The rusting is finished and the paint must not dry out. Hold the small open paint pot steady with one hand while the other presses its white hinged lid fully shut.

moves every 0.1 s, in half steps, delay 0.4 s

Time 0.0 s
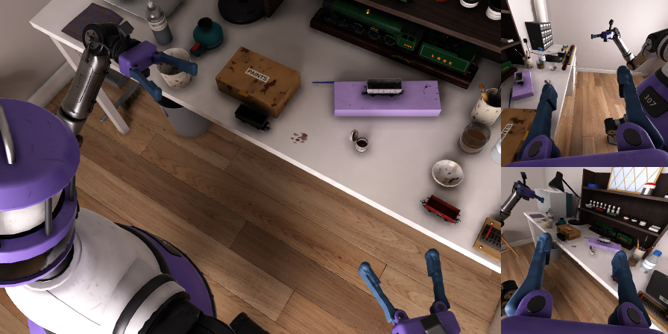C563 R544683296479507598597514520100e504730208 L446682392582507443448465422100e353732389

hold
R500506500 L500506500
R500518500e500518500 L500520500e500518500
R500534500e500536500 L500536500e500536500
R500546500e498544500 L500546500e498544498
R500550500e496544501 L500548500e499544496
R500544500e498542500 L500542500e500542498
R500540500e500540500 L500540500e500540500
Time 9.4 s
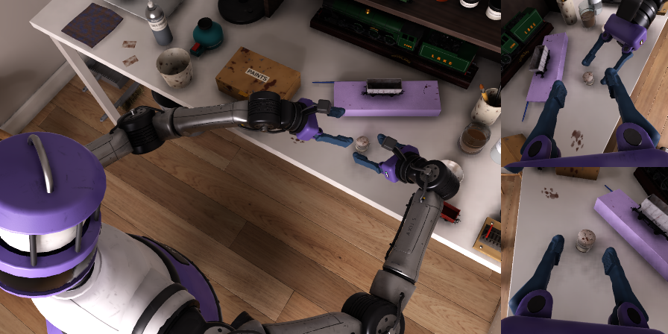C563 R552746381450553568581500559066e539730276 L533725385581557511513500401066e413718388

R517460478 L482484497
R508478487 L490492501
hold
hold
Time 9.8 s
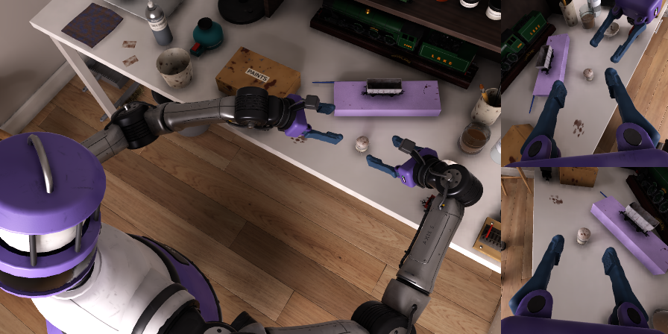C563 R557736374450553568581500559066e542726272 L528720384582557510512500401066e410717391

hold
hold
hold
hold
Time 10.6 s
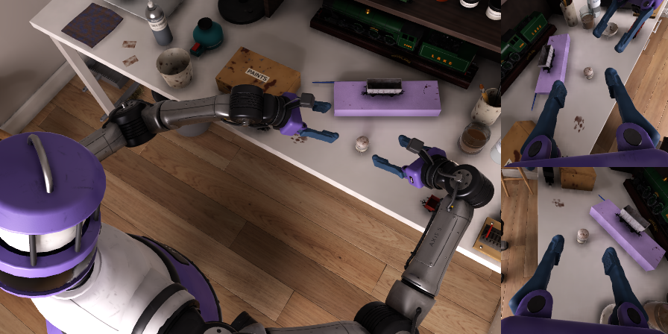C563 R559732372450553568581500559066e543724271 L526718384581557510512500401066e408717392

hold
hold
hold
hold
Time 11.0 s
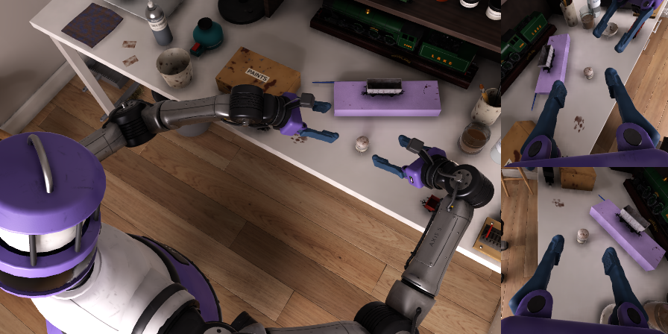C563 R559732372450553568581500559066e543724271 L526718384581557510512500401066e408717392

done
